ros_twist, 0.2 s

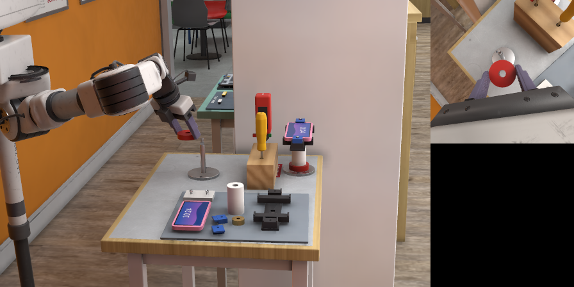R 580 259 142, 28 41 -87, 83 -56 0, 55. Base. Camera 859 -1476 665, -11 95 -30, 99 11 -3

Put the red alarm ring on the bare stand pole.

twist: {linear: {x: 0.064, y: 0.098, z: -0.021}, angular: {x: 0.00, y: 0.00, z: 0.00}}
gripper: {position: 0.045}
cmd_vel: {linear: {x: 0.000, y: 0.000}, angular: {z: 0.00}}
